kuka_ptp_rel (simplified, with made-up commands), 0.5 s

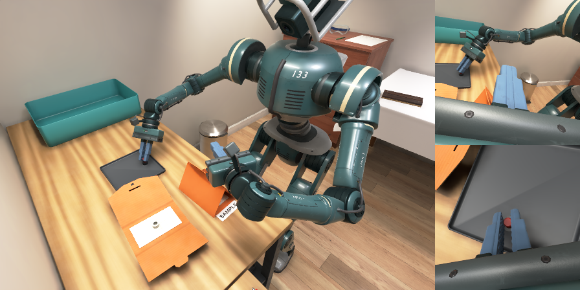R joints 11 57 -15 106 -115 57 -8, 505 -329 34, 56 32 -76, 48 -88 -1, 11. L joints 47 22 -26 85 -57 88 -62, 452 36 265, -35 -93 -7, -94 35 -3, 0. Torso joints 378. Base. Camera 791 403 658, -54 -58 -61, -72 69 -1

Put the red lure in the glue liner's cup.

R: PTP_REL {A1 3.26, A2 0.73, A3 -0.03, A4 1.67, A5 1.07, A6 3.46, A7 1.66}
R: GRIP(8.5)
L: PTP_REL {A1 -1.06, A2 3.09, A3 -0.49, A4 0.70, A5 -3.86, A6 -2.90, A7 1.35}
L: GRIP(0.4)
